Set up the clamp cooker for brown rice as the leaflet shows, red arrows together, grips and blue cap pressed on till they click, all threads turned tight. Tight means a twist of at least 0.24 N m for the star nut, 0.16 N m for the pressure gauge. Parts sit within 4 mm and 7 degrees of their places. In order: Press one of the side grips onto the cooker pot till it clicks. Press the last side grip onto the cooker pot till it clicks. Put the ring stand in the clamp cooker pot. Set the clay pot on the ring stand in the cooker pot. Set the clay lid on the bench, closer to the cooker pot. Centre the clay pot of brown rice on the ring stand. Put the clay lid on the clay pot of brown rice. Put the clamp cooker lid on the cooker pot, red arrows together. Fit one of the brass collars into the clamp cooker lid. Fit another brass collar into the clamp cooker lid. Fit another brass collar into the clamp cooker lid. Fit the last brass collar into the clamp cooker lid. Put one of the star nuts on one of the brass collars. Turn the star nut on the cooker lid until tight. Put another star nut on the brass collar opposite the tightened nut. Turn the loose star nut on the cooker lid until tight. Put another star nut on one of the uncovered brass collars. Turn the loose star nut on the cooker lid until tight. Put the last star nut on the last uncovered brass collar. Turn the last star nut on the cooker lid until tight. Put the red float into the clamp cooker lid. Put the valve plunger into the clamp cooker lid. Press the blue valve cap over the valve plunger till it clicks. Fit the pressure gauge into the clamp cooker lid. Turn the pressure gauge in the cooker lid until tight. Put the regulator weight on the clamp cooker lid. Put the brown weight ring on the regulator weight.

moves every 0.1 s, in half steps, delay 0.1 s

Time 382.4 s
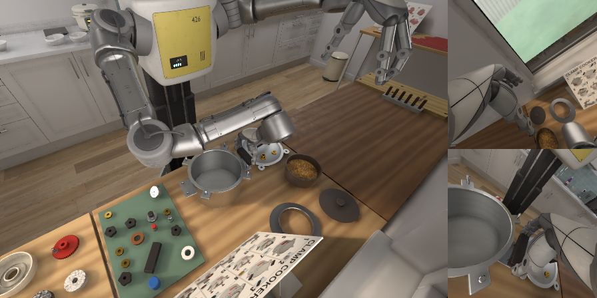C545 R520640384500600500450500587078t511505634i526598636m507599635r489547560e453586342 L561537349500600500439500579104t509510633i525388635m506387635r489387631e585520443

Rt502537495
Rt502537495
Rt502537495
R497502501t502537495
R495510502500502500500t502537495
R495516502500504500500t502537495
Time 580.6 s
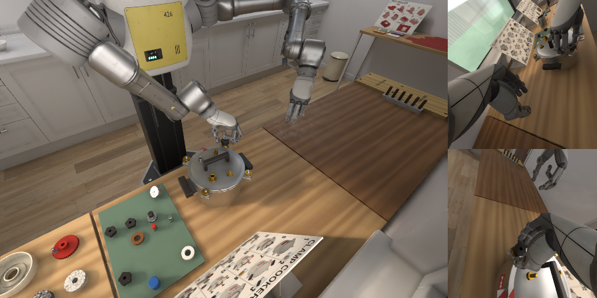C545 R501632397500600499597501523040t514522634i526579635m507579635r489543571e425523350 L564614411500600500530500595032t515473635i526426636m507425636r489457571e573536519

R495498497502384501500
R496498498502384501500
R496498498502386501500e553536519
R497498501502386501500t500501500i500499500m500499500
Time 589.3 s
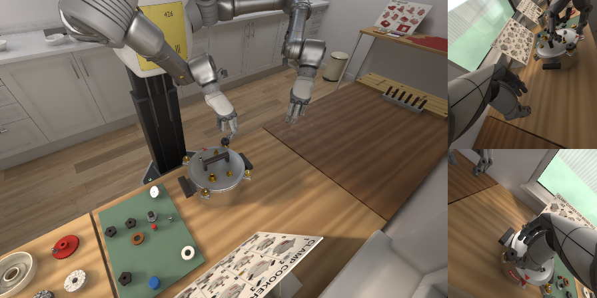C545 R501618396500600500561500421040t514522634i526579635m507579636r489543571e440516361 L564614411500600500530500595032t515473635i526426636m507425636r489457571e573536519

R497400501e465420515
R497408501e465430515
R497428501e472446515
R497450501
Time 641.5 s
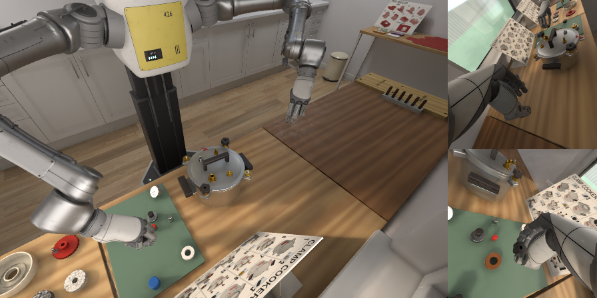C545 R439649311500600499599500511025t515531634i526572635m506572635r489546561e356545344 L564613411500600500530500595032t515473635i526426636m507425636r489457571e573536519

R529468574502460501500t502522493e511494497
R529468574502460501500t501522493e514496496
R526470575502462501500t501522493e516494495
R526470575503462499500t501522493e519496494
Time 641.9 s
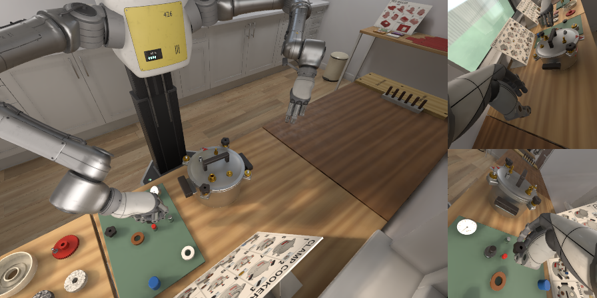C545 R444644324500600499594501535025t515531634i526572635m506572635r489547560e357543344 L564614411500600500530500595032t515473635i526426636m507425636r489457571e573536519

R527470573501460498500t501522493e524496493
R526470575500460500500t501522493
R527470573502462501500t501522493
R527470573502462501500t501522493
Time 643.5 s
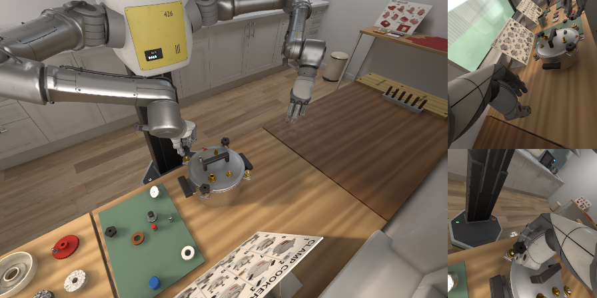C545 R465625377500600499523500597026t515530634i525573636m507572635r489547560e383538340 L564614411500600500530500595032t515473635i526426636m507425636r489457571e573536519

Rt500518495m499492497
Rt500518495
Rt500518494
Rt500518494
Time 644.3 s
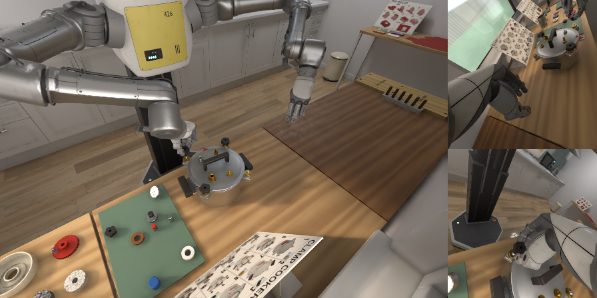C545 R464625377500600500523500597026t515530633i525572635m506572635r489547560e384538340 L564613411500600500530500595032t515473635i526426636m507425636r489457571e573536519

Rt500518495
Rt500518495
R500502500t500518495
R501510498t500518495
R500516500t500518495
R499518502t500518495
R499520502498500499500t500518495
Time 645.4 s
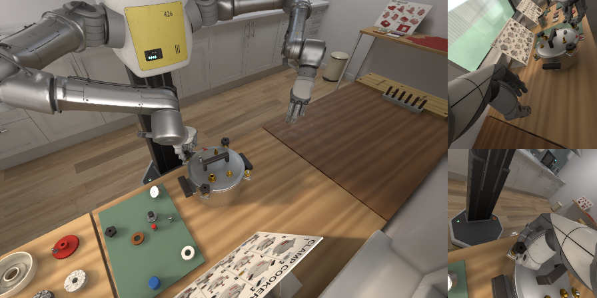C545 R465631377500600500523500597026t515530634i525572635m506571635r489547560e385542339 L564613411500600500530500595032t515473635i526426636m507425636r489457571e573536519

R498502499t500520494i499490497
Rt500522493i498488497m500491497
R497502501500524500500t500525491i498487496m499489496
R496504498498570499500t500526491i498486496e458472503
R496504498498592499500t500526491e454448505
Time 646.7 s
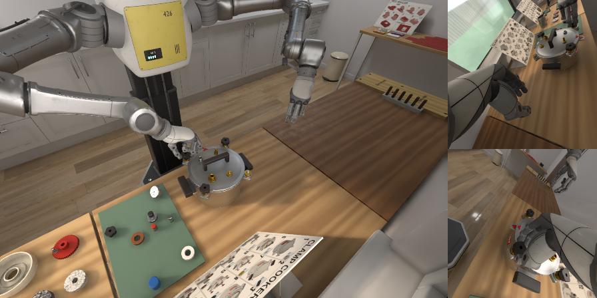C545 R465632376500600500590500543029t515528633i526574635m507573635r489547560e367543341 L564613411500600500530500595032t515473635i526426636m507425636r489457571e573536519

Rt500499500i500502500m499502500
Rt499495500i500505500m500505500r500499502
Rt499494501i499505500r500498505
Ri499503500r500499506
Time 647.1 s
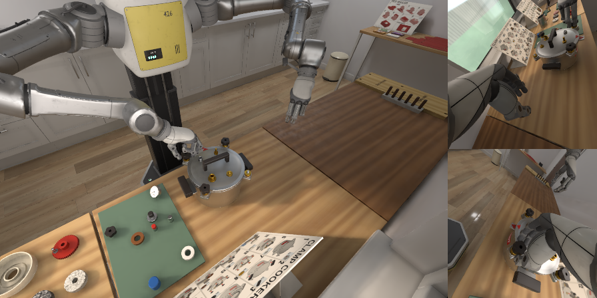C545 R465632376500600500590500543037t514524633i526578635m507577635r489546562e367544341 L564613411500600500530500595032t515473635i526426636m507425636r489457571e573535519

R498498504500482500500t500498501m500502501r500499506
R498500504500456500500r500499505e564434495
R500500500499442502500r500498504e571436495
R501498498499436502500r500499503e550490495
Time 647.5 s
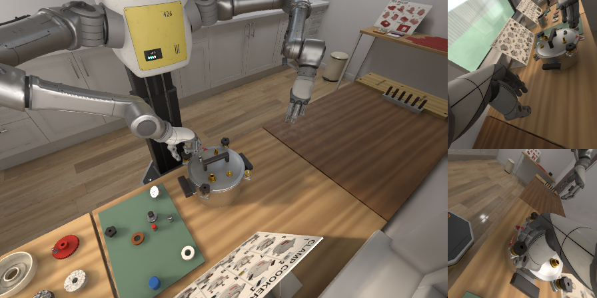C545 R465632376500600499577500564041t514522634i525579635m507579636r489544569e375535341 L564613411500600500530500595032t515473635i526426636m507425636r489457571e573536519

R499496502499418502500r500499502e544536494
R495496504502398501500
R497494505504386502500
R500494504503382504500e605534499
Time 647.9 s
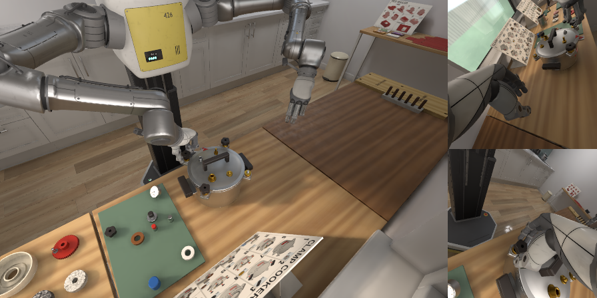C545 R465632376501600499520501598041t514522634i525579635m507579636r489543571e385543339 L564613411500600500530500595032t515473635i526426636m507425636r489457571e573536519

R500498504501382503500
R500498504499382502500e611510513
R498500504499384502500
R499496502498384504500t500502500i500499500m500498500e599504523
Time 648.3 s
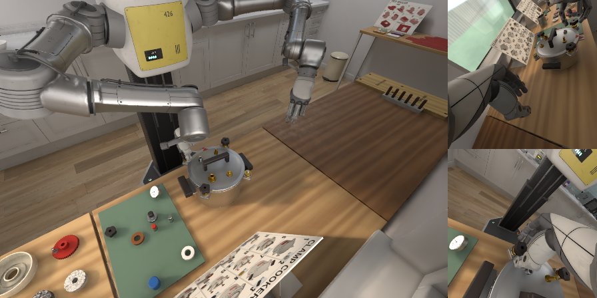C545 R465632377501600501441500581041t514522634i525579635m507579636r489543571e405546341 L564614411500600500530500595032t515473635i526426636m507425636r489457571e573536519

R497498501496382503500t501506500i500495500m500494500
R497498501497386501500i500492500e572494522
R498496504497424501500t501505500i500493500m500494500
R498494504496474503500t501505500i500495500m500494500
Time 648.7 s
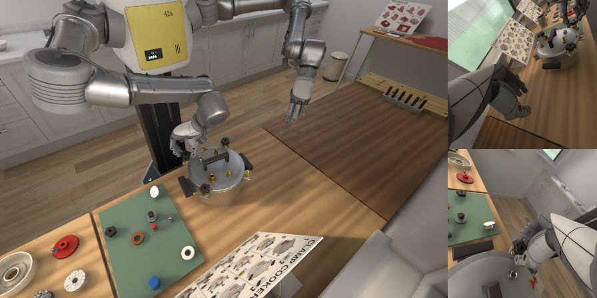C545 R465632377501600501402501520030t515527635i526573636m507573636r489543571e418545345 L564614411500600500530500595032t515473635i526426636m507425636r489457571e573536519

R496496503497536501500t500504499i500498499m500497499
R496498500500584500500t501515496i499493498m500493497r500500498
R496498500500610500500t502525492i498488496m500490495r500500497e439504479
R496498500500618500500t503529490i498486496m500489495r500500497
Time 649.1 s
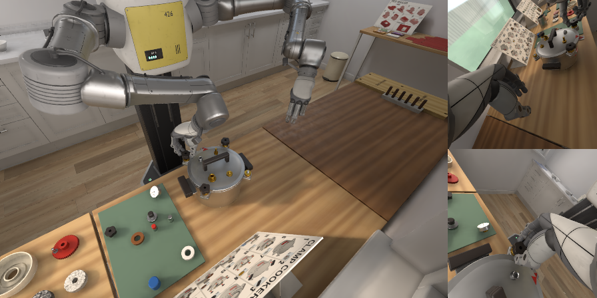C545 R465632377500600499422501562026t515529634i526571635m507570635r489543570e412546343 L564614411500600500530500595032t515473635i526426636m507425636r489457571e573536519

R496496500501618498500t503530490i498485496m499488495r500500497e411498480
R493496501503618499500t503529490r500500497
R495496502501618498500t503529490r500500497e400488488
R495496502501618498500t503529490m500489496r500500497e399478494
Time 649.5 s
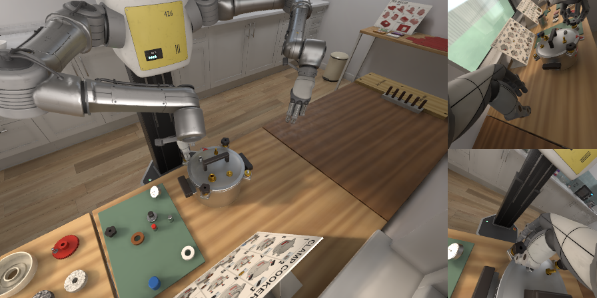C545 R465632377499600499494501600025t515529634i526570635m506570635r489543566e393544340 L564614411500600500530500595032t515473635i526426636m507425636r489457571e573535519

R496498500499618497500t503528490i498487496r500501497
R494498499499616497500t503527491m500490496r500501497e423452504
R496498500500600496500t502526491r500501497e449448507
R495498502503580495500t502526491r500501498
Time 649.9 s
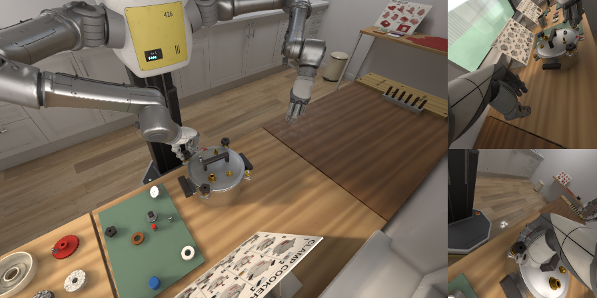C545 R465632376498600498567502574025t515530634i527571635m506570635r489544562e378535340 L564613412500600500530500595032t515473635i526426636m507425636r489457571e573535519

R495496504502568496500t502525492e434550506
R495496504502556496500t501514496i498492498m500494498
R495496504500538496500t500501500i500499500m500499500r500499501
R497496505499520497500t500499500i500501500m500501500
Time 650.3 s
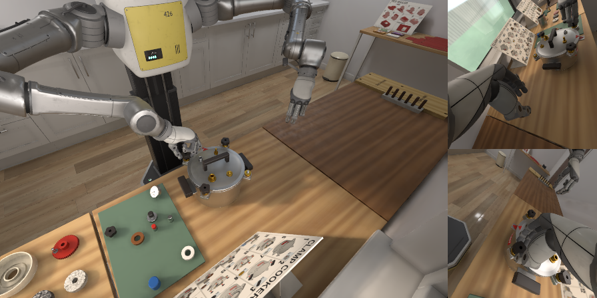C545 R465631377499600500591500542026t515529634i527572636m506571635r489545561e366545341 L564613411500600500530500595032t515473635i526426636m507425636r489457571e573535519

hold
R498498504t500500499i500501499m500500499
Rt500500499i500501500m500501500
Rt499496500i500504500m500504500
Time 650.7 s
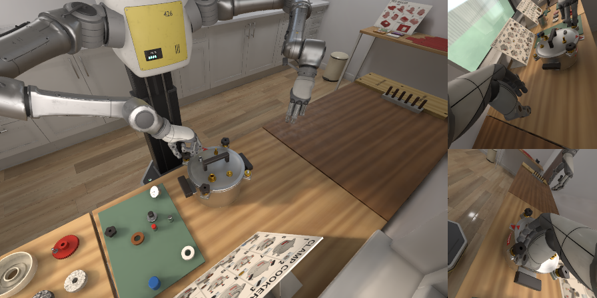C545 R465631377500600500592500539029t515527634i527573635m506573635r489544562e365547342 L564614411500600500530500595032t515473635i526426636m507425636r489457571e573535519

Rt499494500i500506500m500508500r500500504
Ri499505500m501506500r500499506
Rt500498500r500499506
R499500502500488500500r500500505
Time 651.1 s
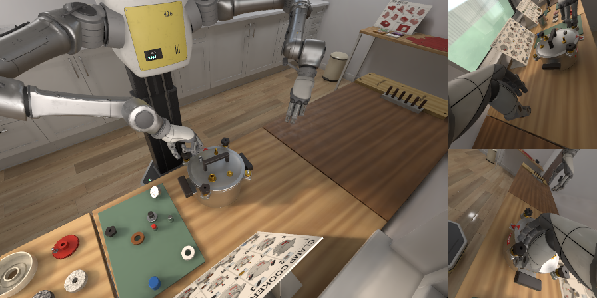C545 R465631377500600500592500539041t514522634i526579635m507579635r489543568e364547342 L564613411500600500530500595032t515473635i526426636m507425636r489457571e573535519

R499500502500464500500
R498500499500444500500r500500502e572422493
R499498497499434502500e565454494
R500496500499422502500r500500501e548512494
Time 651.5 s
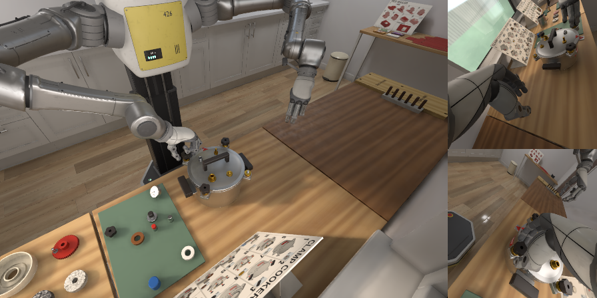C545 R465632376500600499573501568041t514522634i526579635m507579635r489543571e374536340 L564614411500600500530500595032t515473635i526426636m507425636r489457571e573535519

R499494506502412501500
R498496508502404501500
R498494504501398503500t500501500i500499500m500499500e589532495
R498498504501394503500t501504500i500495500m500496500
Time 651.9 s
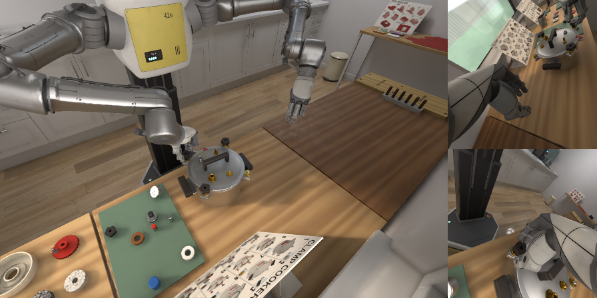C545 R465631377501600499525501597041t514522634i526579635m507579635r489543571e381542340 L564613411500600500530500595032t515473635i526426636m507425636r489457571e573536519

R500498504501394503500t501507500i500492500m500492500e603516507
R500500504501426503500t502510500i500495500m500490500
Rt501504500i500495500m500495500
R496500500499530502500t500501500i500498500m500499500
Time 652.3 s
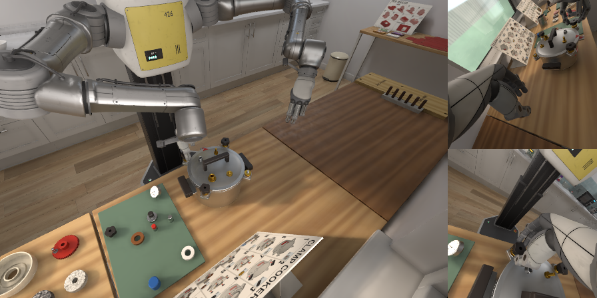C545 R465631377501600501465500594028t515527635i526573636m507571636r489543571e399546340 L564614411500600500530500595032t515473635i526426636m507425636r489457571e573535519

R495500502497582501500t501512497i499493498m500496498r500500498
R496500500499610502500t502523493i498489497m499491496r500500497e412486494
R496498500500616500500t503529490i498487496m499488495r500500497
R496498500501606498500t503528491i498487496r500500497e419466502
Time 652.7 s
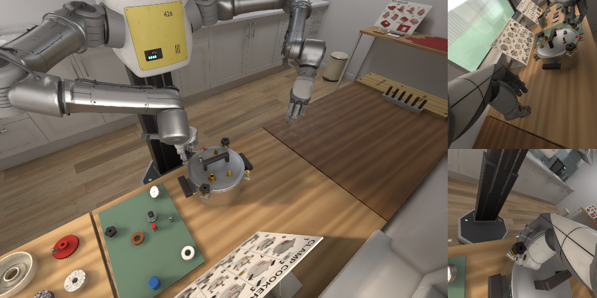C545 R465632377499600499531501595025t515529634i526571635m506570635r489544569e384543339 L564613411500600500530500595032t515473635i526426636m507425636r489457571e573535519

R495498502499590497500t503528491i498485496m500487495r500500497
R496498500499578497500t502527491r500500497
R496498503501574498500t502527490i498484495r500500497e438526506
R495498504502574496500t502527491r500501497
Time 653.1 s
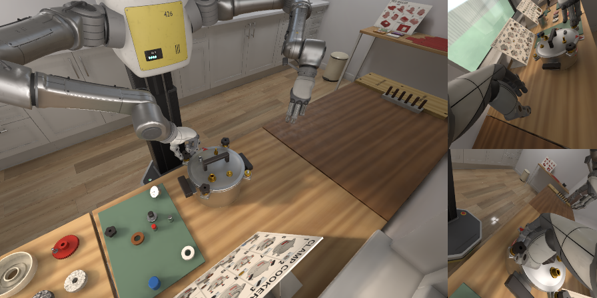C545 R465632377498600499579502561025t515529634i526571636m507570635r489544565e372540341 L564614412500600500530500595032t515473635i526426636m507425636r489457571e573536519

R494498503500576496500t502526492i498486496m499488496
R494498503499562497500t501513497i499494498m499494498r500500499
R495496504499540497500t500500499i499500500m500500499r500499502
R498498504499518497500t500499500i499500500m500500499
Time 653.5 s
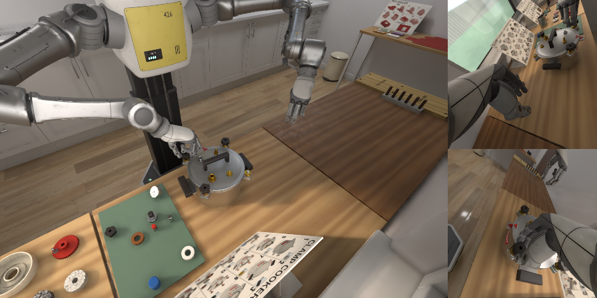C545 R465631377499600500597501524027t515529634i526572636m507571635r489544563e361555343 L564613411500600500530500595032t515473635i526426636m507425636r489457571e573536519

Rt500499500
Ri500501500m501500500
R497498501500502500500t500499500m500501500
Rt499496500i501506500m500505500r500500501
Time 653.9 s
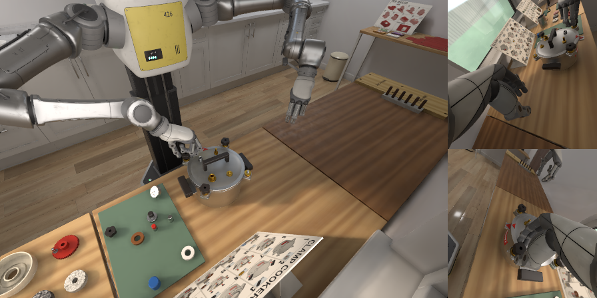C545 R465631377500600500598500521030t515527634i526573636m507573635r489543565e360556343 L564613411500600500530500595032t515473635i526426636m507425636r489457571e573536519

Rt499494500i500506500m500508500r500500503
Rt499496500m500506500r500500504
Rt500499500m500502500r500500504
R498500504500478500500r500500503
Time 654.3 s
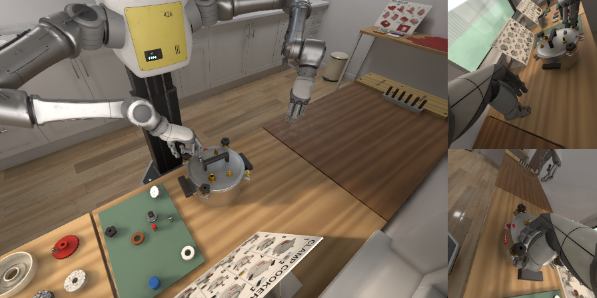C545 R465631377500600500598500520041t514522634i526579636m507580635r489543569e360556343 L564613411500600500530500595032t515473635i526426636m507425636r489457571e573536519

R498500504500446500500r500500502
R499498502500426500500e568398482 Le501504494
R501496498500424500500r500500501
R501496498499428502500e574452492
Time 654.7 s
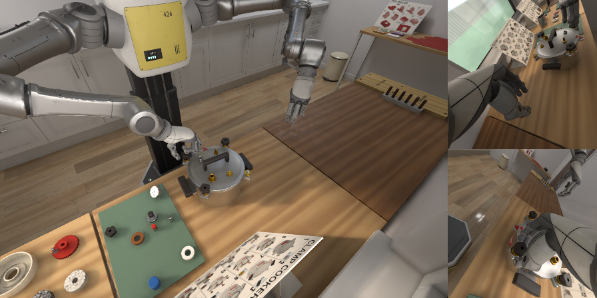C545 R465632377500600500579500561040t514522634i526579636m507579635r489543571e371540341 L564613411500600500530500595032t515473635i526426636m507425636r489457571e573536519

R500496500499424502500
R497496505502412501500
R497494505502400501500
R500496504501394503500
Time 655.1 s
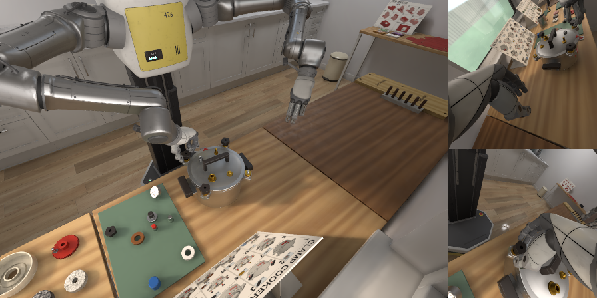C545 R464632377501600499530501595040t514522634i526579636m507579635r489543571e382543340 L564613411500600500530500595032t515473635i526426636m507425636r489457571e573536519

R501496503501392503500e598528502
R501498503501392503500
R499498502498394504500e603510514
R498498504498394504500
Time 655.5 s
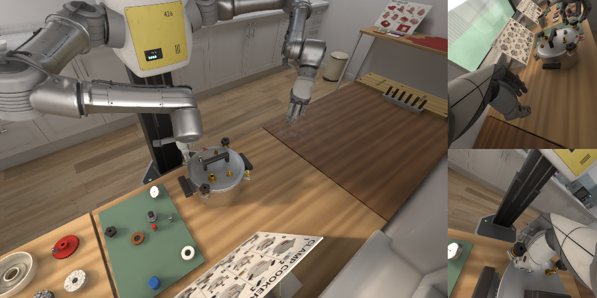C545 R465632377501600500464500593040t514522634i526579636m507579635r489543571e396547340 L564614411500600500530500595032t515473635i526426636m507425636r489457571e573536519

R499498502499394502500t500502500i500496499m500498500e591504521
R499498502499394502500t501506500i500493499m500495500
R499498502497402501500t501509500i500494500m500492500
R497498501497440501500t501505500i500496500m500495500e539496512
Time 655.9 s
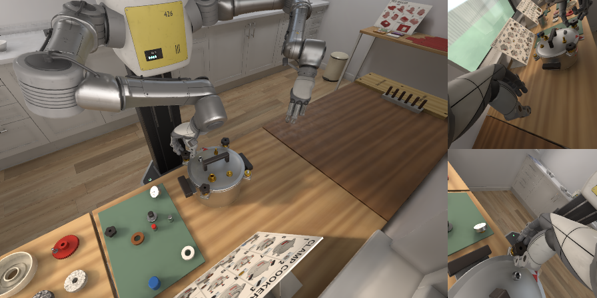C545 R465631377501600501407500537031t515527634i526574635m507574635r489543571e415547344 L564614411500600500530500595032t515473635i526426636m507425636r489457571e573536519

R497500501497488501500t500499500i500496500m500495500
R496500500499546502500t500502500i500499500m499500500
R496498498500592500500t501513497i499495499m499495498r500500498
R496500498500614500500t503525493i498490497m499491496r500500497e429504480
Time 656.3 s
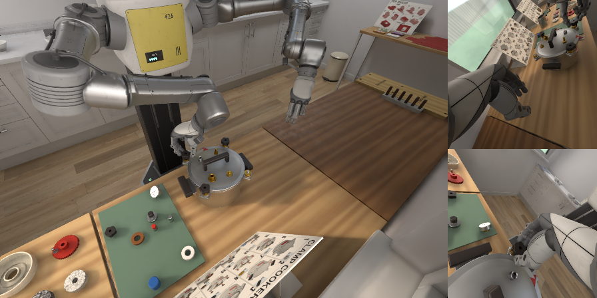C545 R465631377500600499418500557028t515528635i526572636m506571635r489543571e412548343 L564613411500600500530500595032t515473635i526426636m507425636r489457571e573537519

R496500500500618500500t503530490i498487496m500488495r500500497
R495498502501616498500t503529490r500500497e407492482
R495498502501618498500t503529490i498486496m500488496r500500497
R495498502501618498500t503529490r500500497e398486491
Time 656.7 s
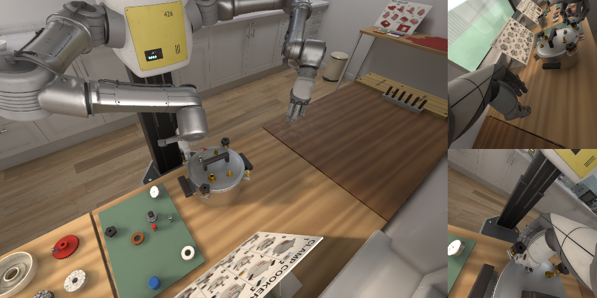C545 R465632377499600499487501599025t515529634i526571635m507570634r489543567e394546340 L564614411500600500530500595032t515473635i526426636m507425636r489457571e573536519

R495498502501616498500t503529490r500500497
R495498502502604496500t503529490r500501497e418474502
R495500502502594496500t503529490r500501497e441458505
R496500500499586497500t503528490r500501497
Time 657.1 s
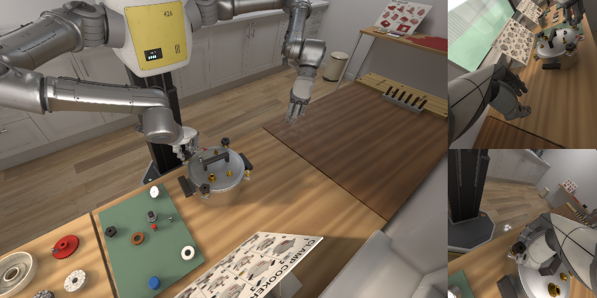C545 R465632377499600499559501581025t515530634i526572635m506570635r489544563e378539340 L564613411500600500530500595032t515473635i526426636m507425636r489457571e573535519

R495498504501578498500t502528490r500501498e443508506
R494498506502572496500t502527491e424576507
R495498504500566496500t501520494i499490497m500492497
R495498504500548496500t500506498i500498499m500498499
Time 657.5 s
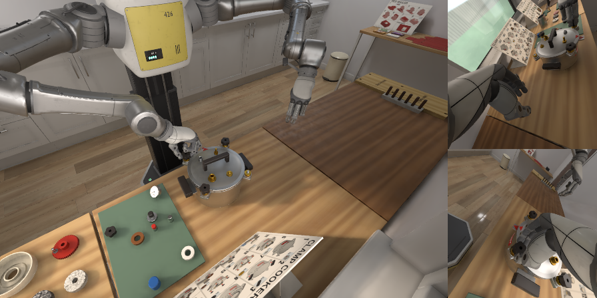C545 R465631377499600500591501541025t515530634i526572635m506570635r489545561e365548342 L564614411500600500530500595032t515473635i526426636m507425636r489457571e573536519

R497498505499526497500t500499500i500501500m500501500r500499501
hold
Rt500499500i500501500
Ri500501500m500501500
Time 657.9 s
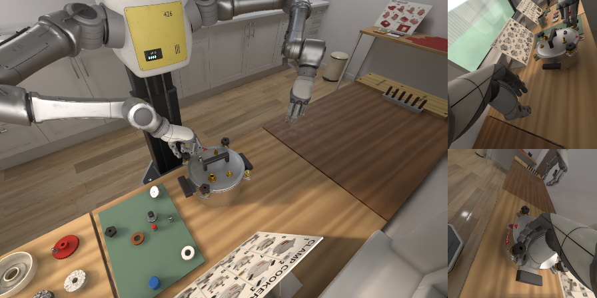C545 R465631377500600500595500530029t515527634i526573635m506572635r489544562e361553343 L564613411500600500530500595032t515473635i526426636m507425636r489457571e573536519

R497498501t500498500i500504500m500503500
R497498501500502500500t499494500i500506500m500507500r500500503
Ri500504500m500507500r500499506
Rt500497500m500504500r500499506
R499500502500492500500r500500505
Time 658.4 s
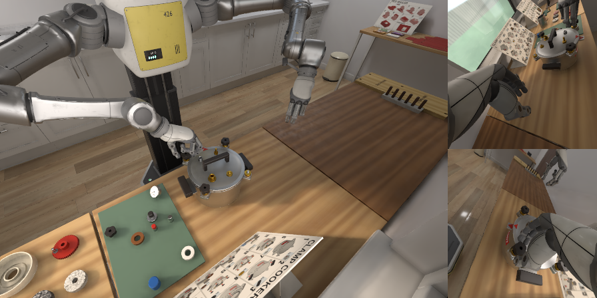C545 R465631377500600500596500529041t514522634i526579635m506579635r489543566e361553343 L564613411500600500530500595032t515473635i526426636m507425636r489457571e573536519

R498500504500466500500r500500504
R499500502500442500500
R500498500500430500500
R501496498500428500500e574440492
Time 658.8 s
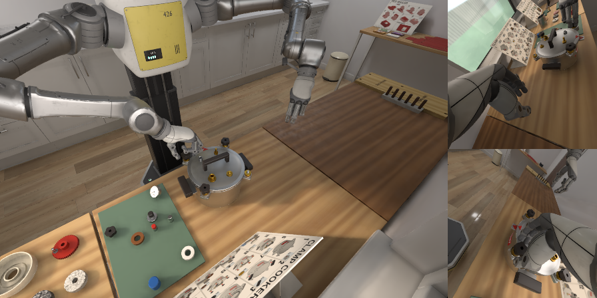C545 R465632377500600500584500555040t514522634i526579635m506579635r489543571e371540341 L564613411500600500530500595032t515473635i526426636m507425636r489457571e573536519

R500494500499428502500e557496494
R497496505501424503500
R497496505502410501500
R498496504502394501500t500501500i500499500m500499500e589536495
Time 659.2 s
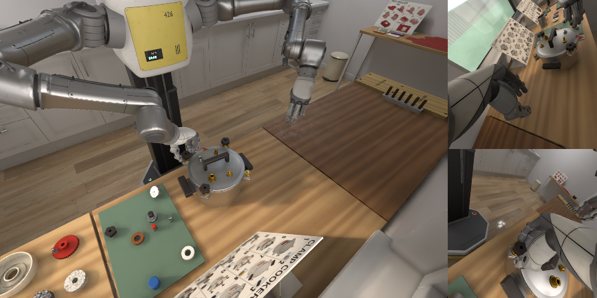C545 R465632377500600499544501590040t514522634i526579635m506579635r489543571e381542340 L564613411500600500530500595032t515473635i526426636m507425636r489457571e573536519

R500496504501386503500t501505500i500495500m500496500
R503498504501386503500t501508500i500492500m500492500e610518506
R501498503501420503500i500495500m500490500
R499498502498468504500t500501500i500495500m500495500
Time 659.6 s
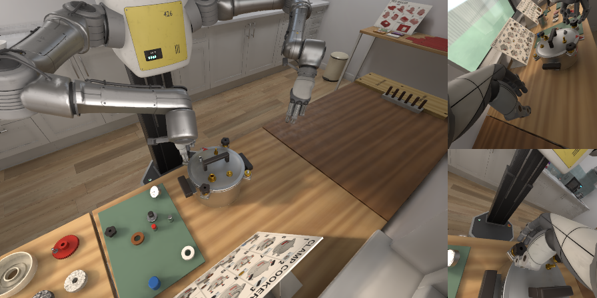C545 R465632377501600501469500595030t515527634i526573636m506574635r489543571e399546340 L564614411500600500530500595032t515473635i526426636m507425636r489457571e573536519

R496498503499530502500t500502500i499498500m500499500
R495498502499580502500t501514497i499493499m500496498r500500498
R494500499500608500500t502524493i498490497m500491496r500500497e411486493
R496500500498616499500t503530490i498487496m500488495r500500497
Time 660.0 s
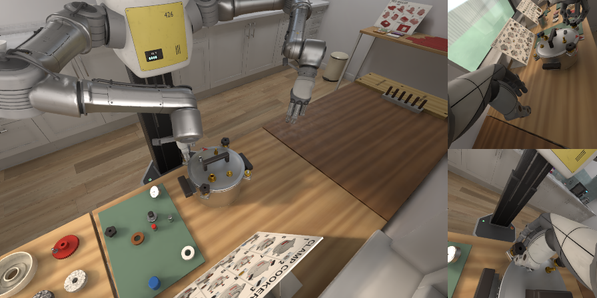C545 R465632377499600499498501600027t515528635i526571636m506570635r489543570e389544339 L564613411500600500530500595032t515473635i526426636m507425636r489457571e573536519

R496498500499604497500t503529490i498486495r500500497
R495498502501588498500t503527490r500500497e444460504
R496500500501578498500t502527490r500500497
R496498503501572498500t502527491r500500497
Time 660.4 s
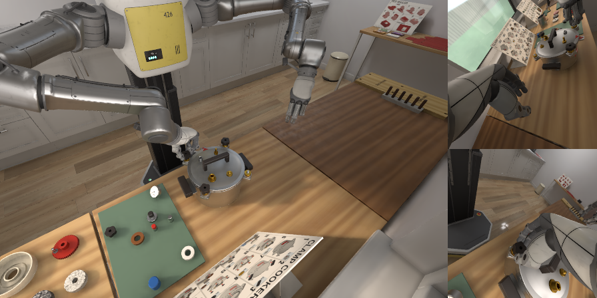C545 R465632377499600499563502578025t515530634i526571635m507570635r489543566e377536340 L564613411500600500530500595032t515473635i526426636m507425636r489457571e573536519

R494498506502568496500t502526491r500501497e435548506
R494498506500566496500t502527491r500501497e425594510
R495498504499562497500t502519494i498490497m500492497
R495498504499546497500t500506499i499497499m500498499r500499501
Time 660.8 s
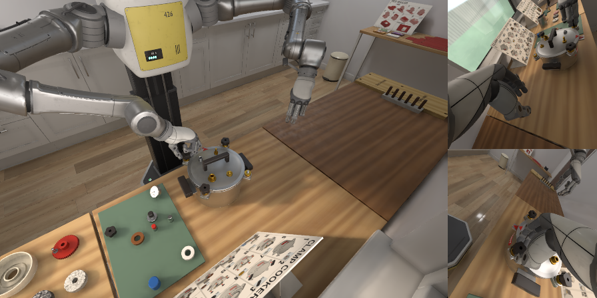C545 R465632377499600500592501540025t515529634i526571635m507570635r489544563e364550342 L564614411500600500530500595032t515473635i526426636m507425636r489457571e573536519

R498496504499526497500t500499500i500501500m500501500r500499502
hold
R498498504t500499500
Ri500501500m500501500
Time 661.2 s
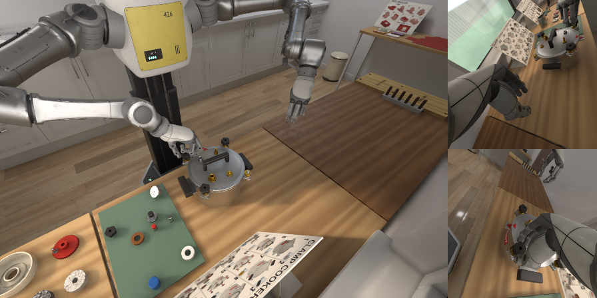C545 R465631377500600500597500524029t515527634i526573635m507572635r489543564e361554343 L564613411500600500530500595032t515473635i526426636m507425636r489457571e573536519

R496498503500502500500t500498500i500503500m500503500
Rt499494500i500507500m500507500r500500503
Rt499495500i500505500m500507500r500500505
Rt500497500m500504500r500500505
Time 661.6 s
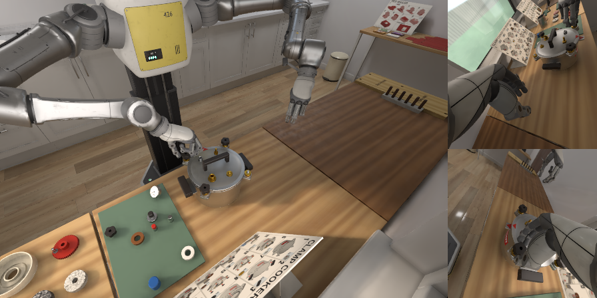C545 R465631377500600500597500523034t514525634i526576635m507575635r489543565e361555343 L564613411500600500530500595032t515473635i526426636m507425636r489457571e573536519

R499500502500492500500i499500500r500500504
R499502502500466500500
R499500502500442500500
R500498500500430500500t500501500r500500501
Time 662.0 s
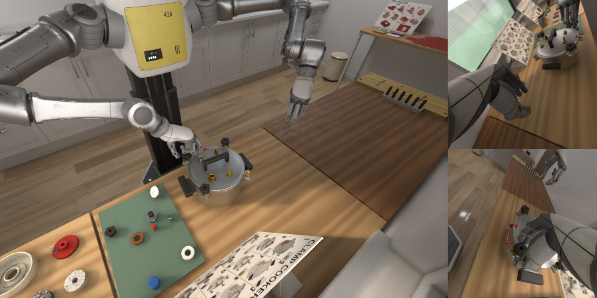C545 R465632377500600500592500538041t514522634i525579635m507579635r489543571e365547342 L564613411500600500530500595032t515473635i526426636m507425636r489457571e573536519

R501496498500430500500e586408491
R501494498499432502500e566468494
R498494504499430502500
R497496505501416503500
